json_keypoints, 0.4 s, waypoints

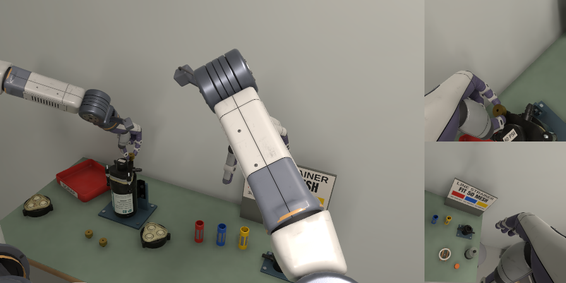R 513 -215 473, 0 0 -100, 100 0 0, 96, tips 15 -12 123, 21 106 124, 4 106 125, -13 107 122, -28 104 102. L 620 285 209, 0 -1 -100, -99 -14 0, 7, tips 14 -31 124, 17 -62 125, 7 -45 63, -10 -43 56, -22 -42 51. Camera 13 -544 875, 66 55 -52, 67 -74 6
{"right": {"points": [513.0, -214.9, 593.4, 455.1, -215.2, 473.4, 571.1, -215.1, 473.5], "thumb": [14.9, -12.0, 123.1], "index": [21.1, 105.6, 124.2], "middle": [4.0, 106.3, 125.3], "ring": [-12.5, 106.7, 121.6], "little": [-28.1, 104.4, 102.2]}, "left": {"points": [620.8, 286.4, 328.6, 607.0, 283.3, 208.7, 633.8, 287.2, 208.6], "thumb": [14.1, -31.2, 123.8], "index": [17.2, -61.7, 124.9], "middle": [6.7, -44.8, 62.8], "ring": [-9.9, -43.2, 55.7], "little": [-21.7, -41.9, 51.0]}}

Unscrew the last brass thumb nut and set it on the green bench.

{"right": {"points": [513.3, -216.2, 593.5, 455.3, -216.5, 473.5, 571.3, -216.2, 473.5]}, "left": {"points": [620.7, 285.7, 328.3, 615.6, 275.9, 208.4, 624.7, 293.7, 208.2], "thumb": [18.5, -47.9, 118.7], "index": [18.9, -44.7, 118.6], "middle": [6.6, -44.6, 62.6], "ring": [-10.1, -43.5, 55.5], "little": [-21.2, -41.7, 51.4]}}
